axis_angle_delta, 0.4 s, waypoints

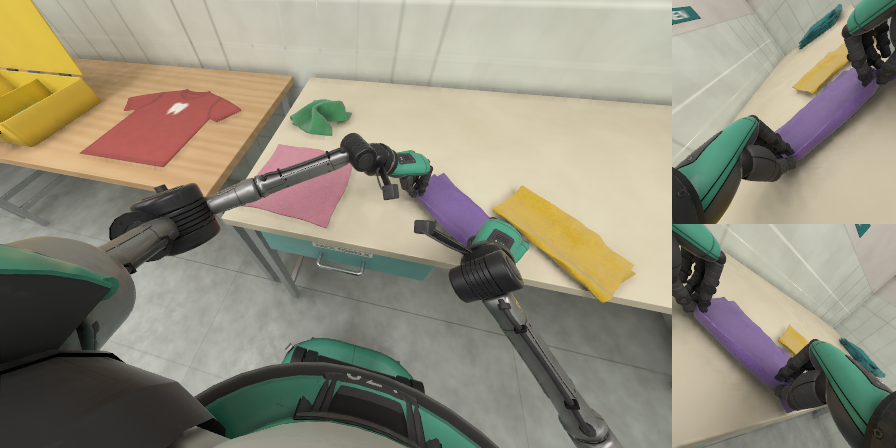R 422 -203 827, 27 -16 -95, 81 -50 31, 0, tips 13 38 124, 21 53 126, 2 54 125, -12 48 122, -28 49 110. L 556 -70 826, 15 -27 -95, -50 81 -31, 0, tips 18 -40 125, 23 -55 127, 2 -51 125, -12 -48 122, -28 -50 110. Base. Head 14 49. Camera 136 19 1265, 53 16 -83, 24 -97 -4

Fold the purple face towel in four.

right position: 0.0 0.0 0.1; gripper: 3.8; thumb: 0.3 -1.9 0.0; index: 0.0 2.1 -0.1; middle: 0.2 2.0 -0.1; ring: -0.1 2.0 0.0; little: 0.0 2.2 0.0
left position: 0.0 0.0 0.0; gripper: 3.9; thumb: -0.4 2.2 -0.1; index: -0.2 -2.0 -0.2; middle: 0.1 -2.2 0.0; ring: -0.1 -2.4 0.1; little: 0.0 -2.4 0.0
